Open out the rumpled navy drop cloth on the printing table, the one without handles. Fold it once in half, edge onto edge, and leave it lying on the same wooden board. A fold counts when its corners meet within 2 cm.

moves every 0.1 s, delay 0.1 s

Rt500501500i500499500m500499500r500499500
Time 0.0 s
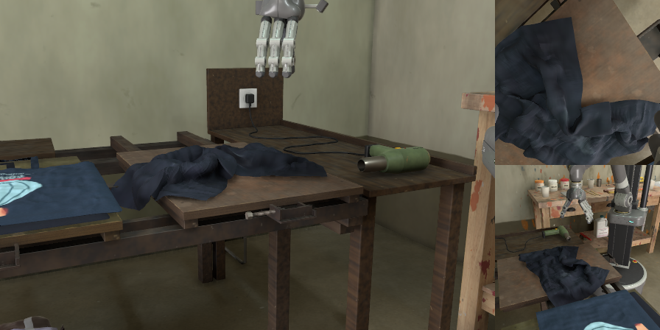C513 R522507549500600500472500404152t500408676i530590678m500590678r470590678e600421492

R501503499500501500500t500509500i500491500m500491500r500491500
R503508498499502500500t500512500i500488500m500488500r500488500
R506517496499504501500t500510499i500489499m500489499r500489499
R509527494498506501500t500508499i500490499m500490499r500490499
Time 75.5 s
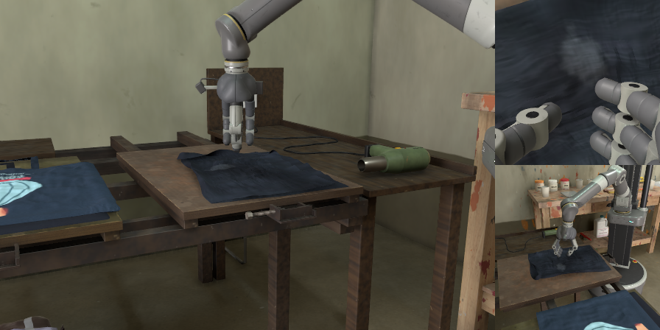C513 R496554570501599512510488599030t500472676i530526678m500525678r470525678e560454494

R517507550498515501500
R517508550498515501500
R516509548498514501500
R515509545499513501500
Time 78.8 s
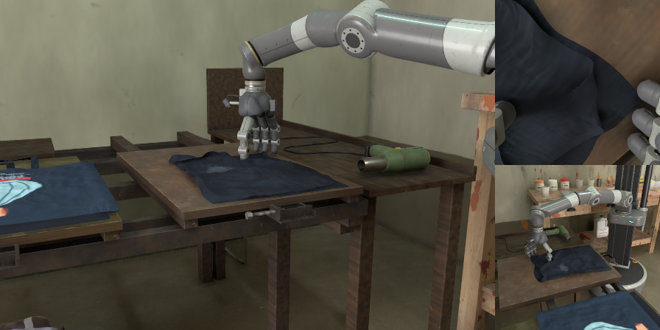C513 R507568606501600503544497590117t500427675i530567678m500567678r470567678e565486526

R501503504501500499500t500510501
Rt500509501
R500504503t500508501
R500503504
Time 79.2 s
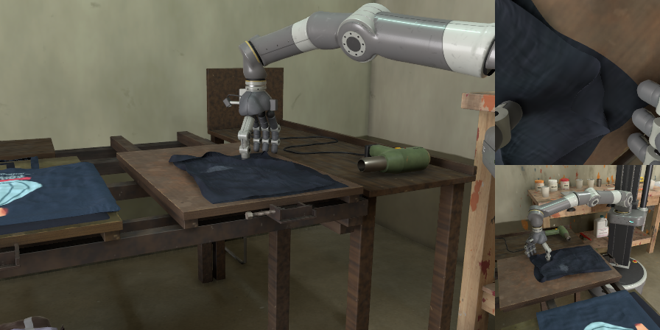C513 R507568607501600502544498590111t500432676i530567678m500567678r470567678e566488528

R500503504501501499500t500505501
R500503503
R500503503t500503500
R500503503t500502500
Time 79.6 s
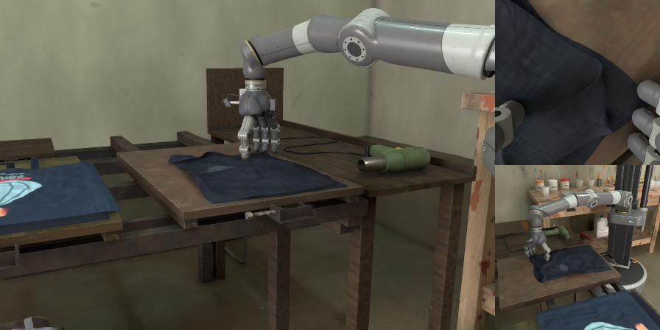C513 R507568608501600502544498590109t500434676i530567678m500567678r470567678e567491529

R500503503t500501500
R500503503
R500503504t500501500
Rt500500501
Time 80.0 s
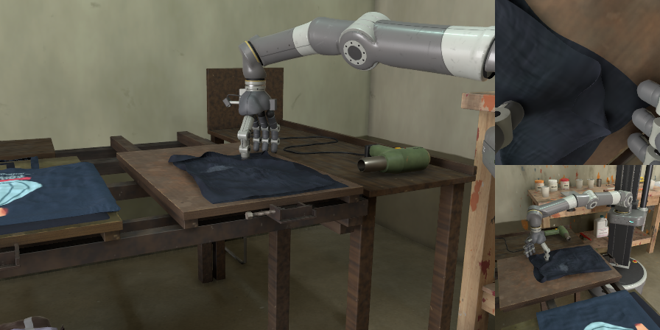C513 R507568609501600502544498590110t500433676i530567678m500567678r470567678e568492530

R500503502501500500500
Rt500500501
hold
hold
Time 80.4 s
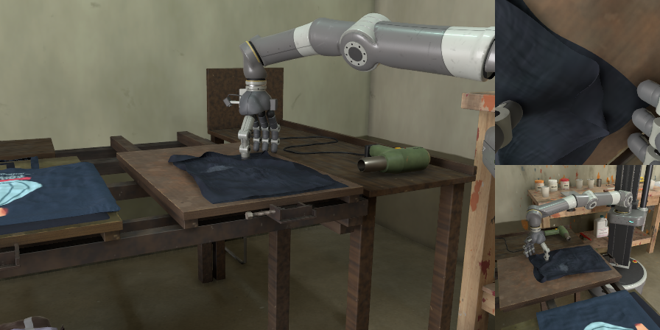C513 R507568610500600502544498590111t500432676i530567678m500567678r470567678e568493531

hold
R499497500501500500500t500500499
R499493499502500500500
R498487497503500501500t500499499
R498482496t500499500
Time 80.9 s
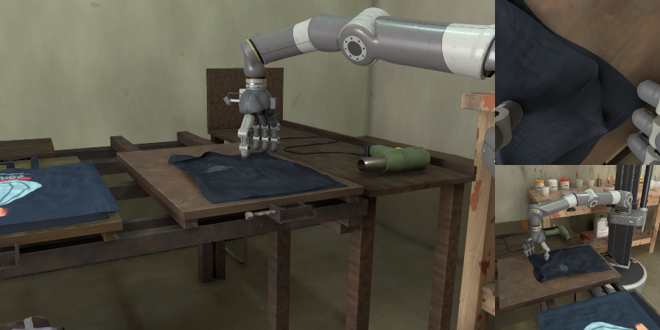C513 R507565609499600504544497590111t500432676i530567678m500567678r470567678e567487528

R499483497501501501500t500499500
R500489499501500501500
R499494499
hold
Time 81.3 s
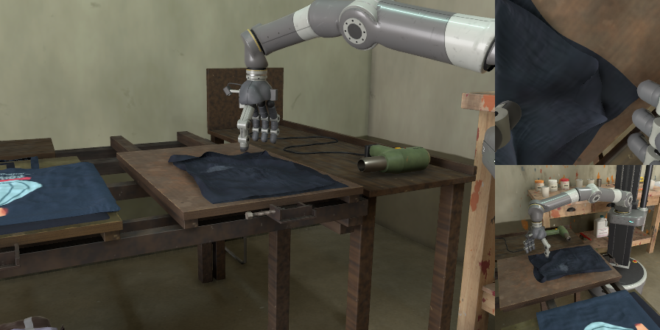C513 R506560608498600505544496590112t500431676i530567678m500567678r470567678e566482526

R500500500
hold
R500499500500501501500
R501500504501504501500
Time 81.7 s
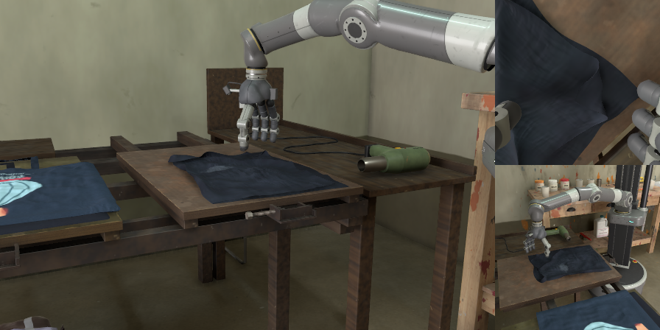C513 R506560608497600505545497589112t500431676i530567678m500567678r470567678e566481525

R501501508502508501500
R501502513504514502500
R502502518506519504500
R502502518506519504500
